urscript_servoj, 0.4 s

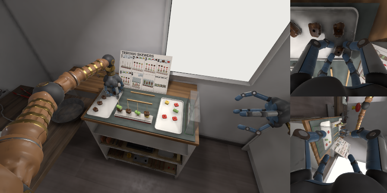R joints 87 50 -67 99 122 -95 -22, 562 -392 260, 12 94 -33, 73 14 67, 112, tips 0 -66 179, 66 0 179, 0 66 178, -66 0 178. L joints 35 75 -88 56 76 -83 -120, 858 341 34, 0 0 -100, 79 61 0, 46, tips 0 33 179, 33 0 178, 1 -33 179, -33 0 179. Torso joints 352. Base. Head 7 45. Camera 118 8 759, 70 9 -71, 12 -99 0
servoj([1.5189, 0.8798, -1.1754, 1.7328, 2.1294, -1.6560, -0.3889]) # right
rq_move(109) # right
set_thumb([0.000, -0.066, 0.179]) # right
set_index([0.066, 0.000, 0.179]) # right
set_middle([0.000, 0.066, 0.178]) # right
set_ring([-0.066, 0.000, 0.178]) # right
servoj([0.6089, 1.3117, -1.5339, 0.9782, 1.3303, -1.4566, -2.1010]) # left
rq_move(195) # left
set_thumb([0.000, 0.033, 0.179]) # left
set_index([0.033, 0.000, 0.178]) # left
set_middle([0.001, -0.033, 0.179]) # left
set_ring([-0.033, 0.000, 0.179]) # left
set_torso([0.352])
set_base([0.000, 0.000, 0.0000])
set_head([0.1214, 0.7788])

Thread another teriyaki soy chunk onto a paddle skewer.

set_thumb([0.000, -0.065, 0.179]) # right
set_index([0.066, 0.000, 0.178]) # right
servoj([0.6070, 1.3096, -1.5339, 0.9735, 1.3283, -1.4536, -2.1028]) # left
rq_move(203) # left
set_thumb([0.000, 0.028, 0.179]) # left
set_index([0.028, 0.000, 0.178]) # left
set_middle([0.000, -0.027, 0.179]) # left
set_ring([-0.028, 0.000, 0.179]) # left
set_base([0.000, 0.000, -0.0003])
